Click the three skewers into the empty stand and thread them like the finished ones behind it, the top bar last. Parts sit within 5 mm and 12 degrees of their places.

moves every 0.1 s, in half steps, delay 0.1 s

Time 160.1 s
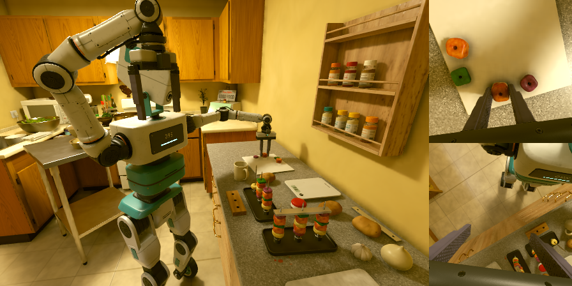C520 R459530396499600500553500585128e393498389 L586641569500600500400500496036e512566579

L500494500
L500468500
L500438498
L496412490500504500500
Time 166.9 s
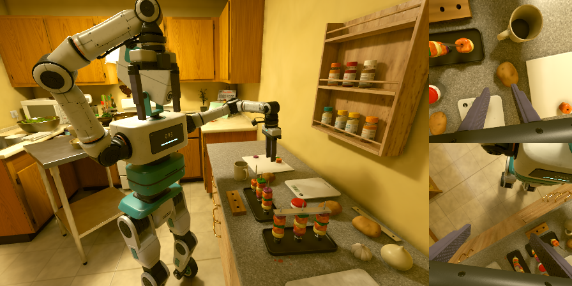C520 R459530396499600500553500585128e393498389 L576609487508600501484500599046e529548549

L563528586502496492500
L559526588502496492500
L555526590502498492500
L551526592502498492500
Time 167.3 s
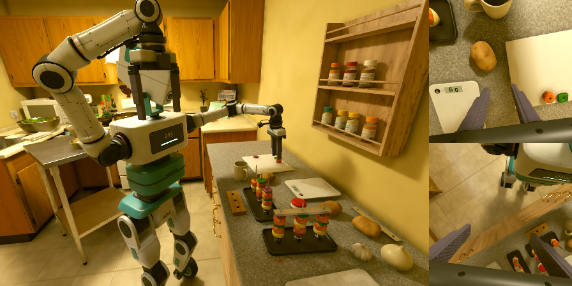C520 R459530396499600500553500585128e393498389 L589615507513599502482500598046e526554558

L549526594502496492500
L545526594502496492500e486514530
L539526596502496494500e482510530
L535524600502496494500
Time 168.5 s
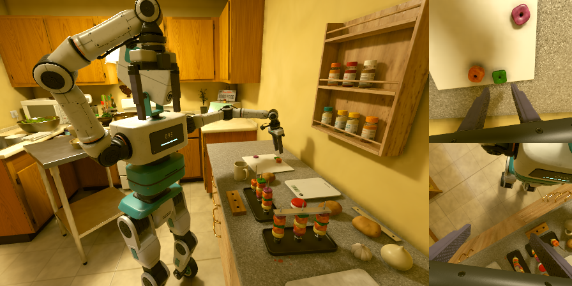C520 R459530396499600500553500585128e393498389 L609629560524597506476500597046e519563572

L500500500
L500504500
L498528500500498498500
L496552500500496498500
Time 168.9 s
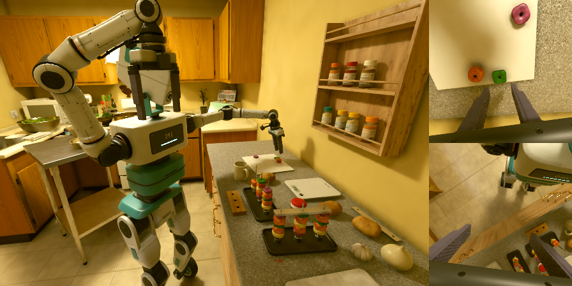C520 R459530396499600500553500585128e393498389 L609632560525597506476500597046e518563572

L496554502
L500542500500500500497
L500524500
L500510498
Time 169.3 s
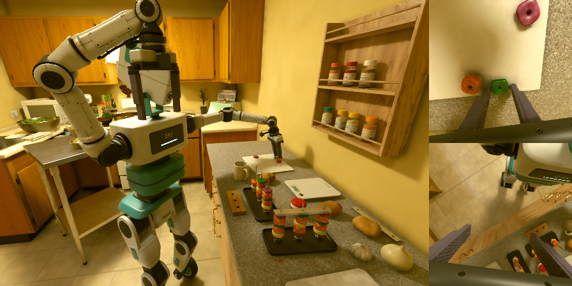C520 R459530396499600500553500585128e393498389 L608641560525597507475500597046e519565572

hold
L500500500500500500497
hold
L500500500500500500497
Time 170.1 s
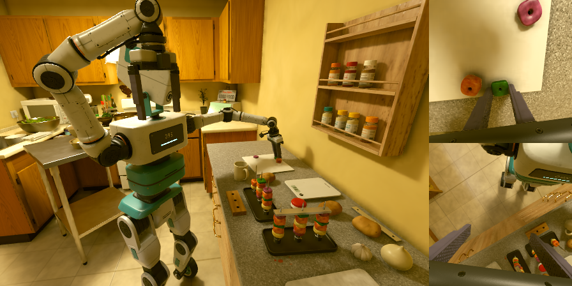C520 R459530396499600500553500585128e393498389 L608641560525597507475500597035e519566572

hold
L500496500
L500470500
L500438500
L494414492e494476504
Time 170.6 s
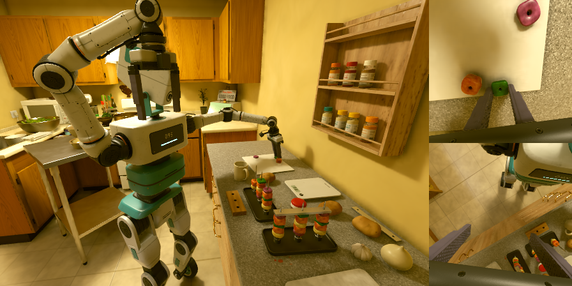C520 R459530396499600500553500585128e393498389 L608637560525597507475500597034e518564573

L488404482
L482406468
L474416454
L464426438500502500500
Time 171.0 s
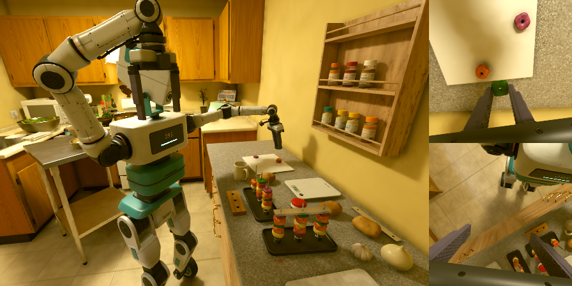C520 R459530396499600500553500585128e393498389 L605616555526596507475500597034e517559573

L459438428500504500500
L455450422
L453460414500504502500
L451472412500504502500e506480488
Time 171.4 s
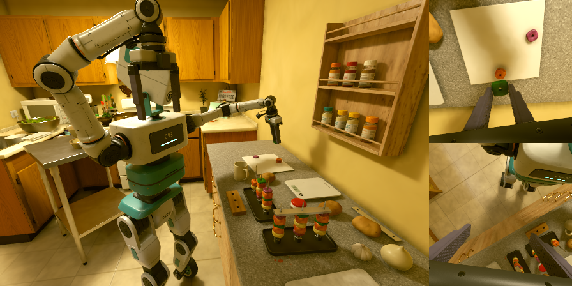C520 R459530396499600500553500585128e393498389 L596603538526596507477500597034e517557573

L449478412500504500500
L449482410
L449488410498504502500
L449492410
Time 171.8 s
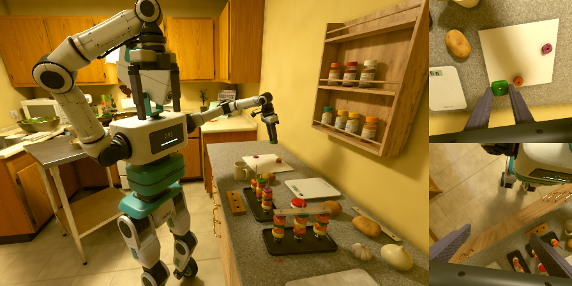C520 R459530396499600500553500585128e393498389 L584598519527596506479499598034e519553568

L447494408500504502500e518474464
L447496408500504502500e518472460
L449498408498504500500e518474456
L449500410498504500500
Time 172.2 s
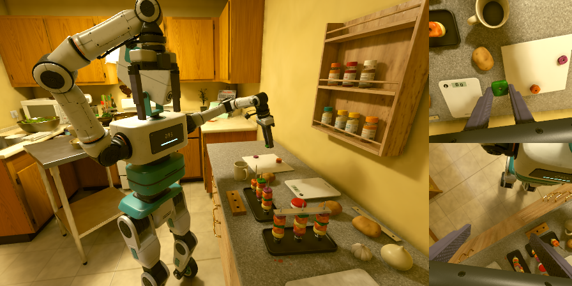C520 R459530396499600500553500585128e393498389 L572597498526596506482499598034e524547559

L447500410498504502500
L447500408500504502500
L449500408
L449500410498504500500e513474430
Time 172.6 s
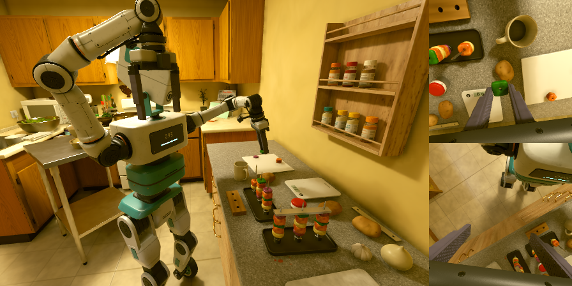C520 R459530396499600500553500585128e393498389 L561597478526596505485499599034e528542545

L449502412e509476430
L457504426498504500500e504480438
L468506444
L484504472
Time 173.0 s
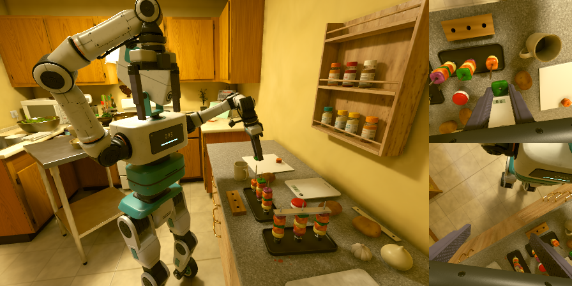C520 R459530396499600500553500585128e393498389 L550597460527596504487499599034e529537531

hold
L500500500
hold
L500502500
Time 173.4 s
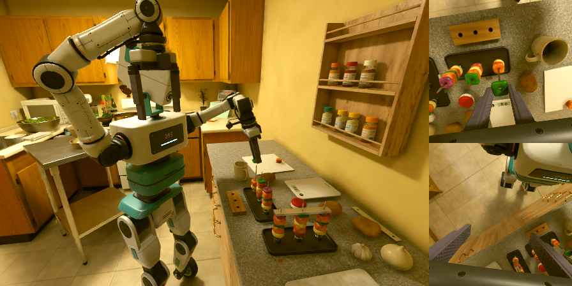C520 R459530396499600500553500585128e393498389 L549598458526596503487500599034e529537530

L500512500500502502500
L500520500
L502526500
L502530500
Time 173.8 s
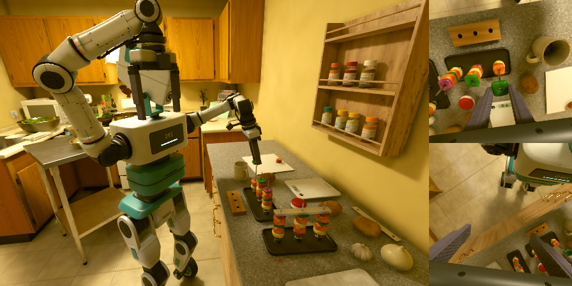C520 R459530396499600500553500585128e393498389 L549601458526597503488500599034e530539531

L500542500
L500556500
L500568500
L500572500
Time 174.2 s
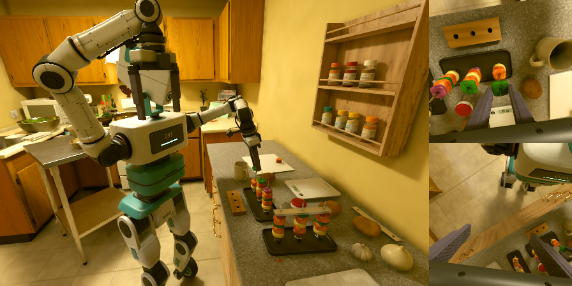C520 R459530396499600500553500585128e393498389 L549612458526597503488500599034e532544530

L500558500
L500538500
L500518500
hold
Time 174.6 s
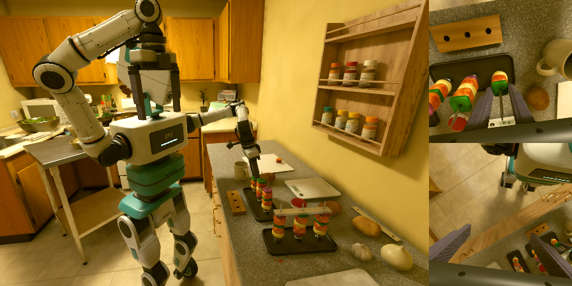C520 R459530396499600500553500585128e393498389 L549623458526597503488500599034e533548530

hold
L500500500500500500512
hold
hold
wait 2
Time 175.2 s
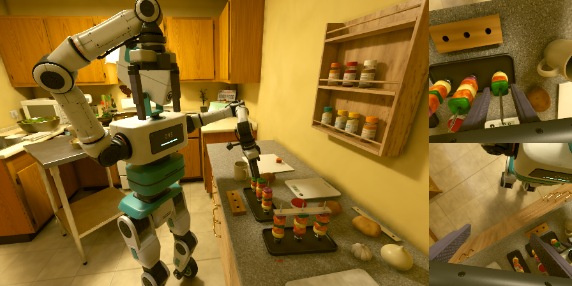C520 R459530396499600500553500585128e393498389 L549623458526597503488500599046e533548530

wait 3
L500468500
L500434500e490468504
L500410500e486458504
L502406506500498502500e486462506
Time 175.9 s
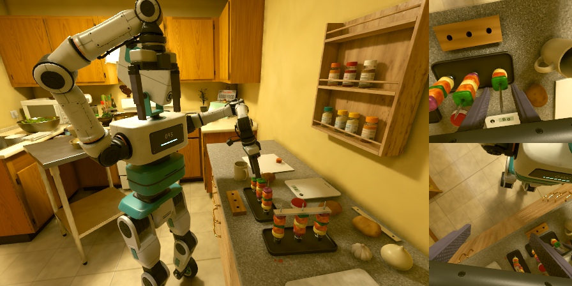C520 R459530396499600500553500585128e393498389 L549613458526597503488500599046e531543531

L520432534500484504500
L540466562500470506500
L549494578498464506500
L549508580498464506500
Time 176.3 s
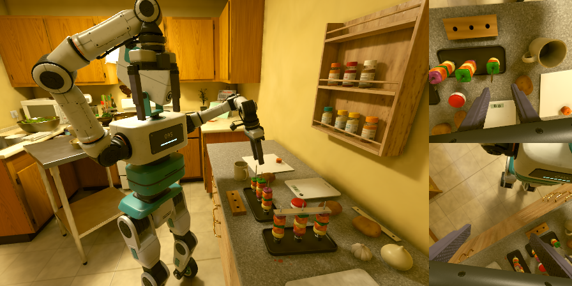C520 R459530396499600500553500585128e393498389 L555601467522597506473500596046e530541539

L547514580498464506500
L549514578498464506500
L549514578498462506500e490514540
L547514576498462504500e490512536
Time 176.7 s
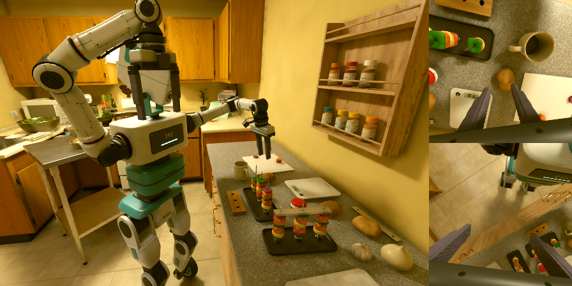C520 R459530396499600500553500585128e393498389 L566604485514599509447500585046e528546549

L547512576496464504500e490514536
L547514576496464504500
L549514576496464504500
L549516576496464504500
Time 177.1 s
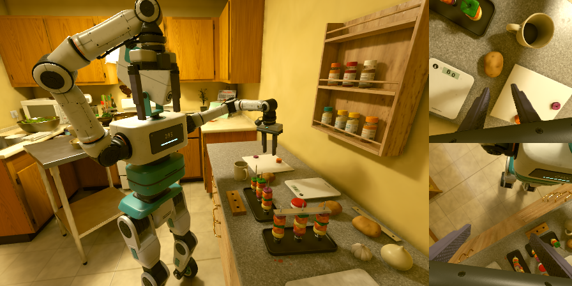C520 R459530396499600500553500585128e393498389 L576607502508599509426500567046e526549556

L549516576496464502500
L549518576496464502500
L549520574496464502500
L549522574494464502500
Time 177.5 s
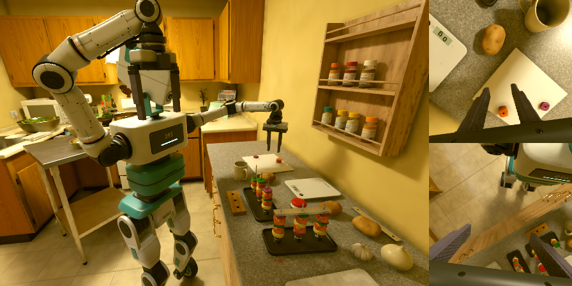C520 R459530396499600500553500585128e393498389 L587610519503600507410500543046e526553559

L549528576494464500500
L549534576496464500500
L549546572496466500500
L546556564494468500500
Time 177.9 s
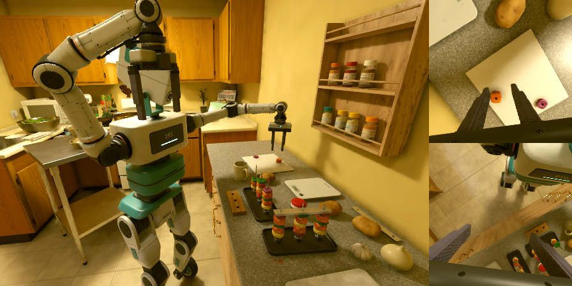C520 R459530396499600500553500585128e393498389 L598617536500600502401499517046e528557556

L534558544496478498500
L520554524500488498500
L510532510500494498500
L504510502
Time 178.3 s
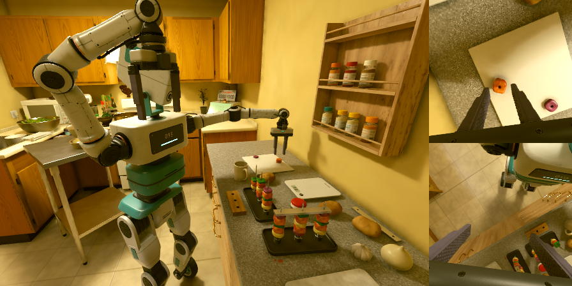C520 R459530396499600500553500585128e393498389 L604629545499600500400499502046e530562552

hold
hold
L500504500500512500500
L500506500500522500500
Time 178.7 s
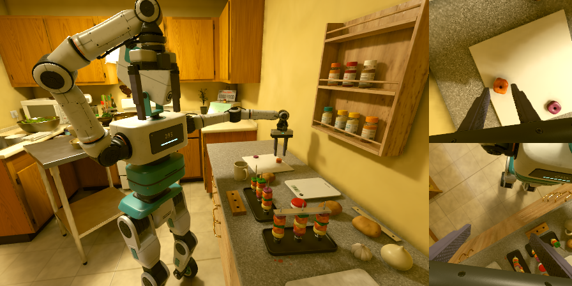C520 R459530396499600500553500585128e393498389 L605630545500600499400500502046e530562553

L500508500502528500500
L500510500502534500500
L500510500500536500500
L500512500500534500500
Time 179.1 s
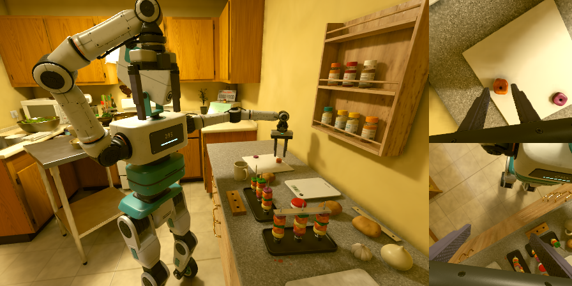C520 R459530396499600500553500585128e393498389 L605632545500600500403500526046e530563553

L500518500500528500500
L500524500500520500500
L500530502e498502500
L500532500500502500497e500504498
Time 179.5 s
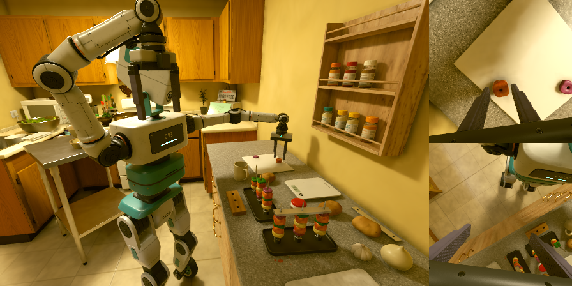C520 R459530396499600500553500585128e393498389 L605636545500600500410500543046e530564553

L502522500
L500512500
hold
L500500500500500500497
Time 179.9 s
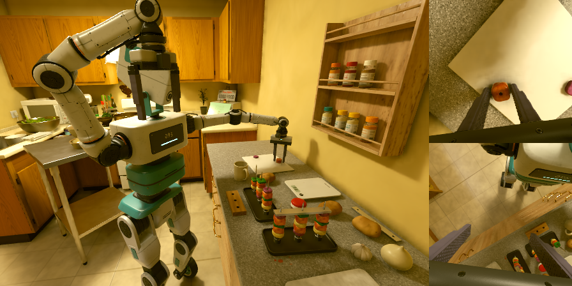C520 R459530396499600500553500585128e393498389 L605641545500600500410500544043e530565552

hold
L500500500500500500497
hold
L500500500500500500497
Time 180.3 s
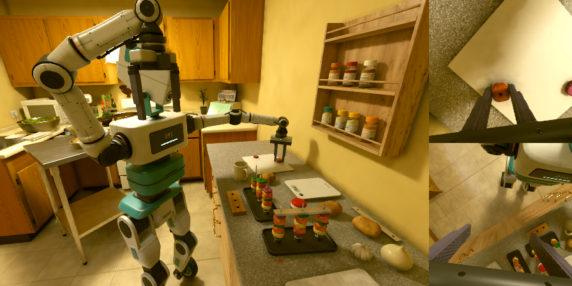C520 R459530396499600500553500585128e393498389 L605641545500600500410500544037e530565552

hold
L500500500500500500497
hold
L500494500
L500466500
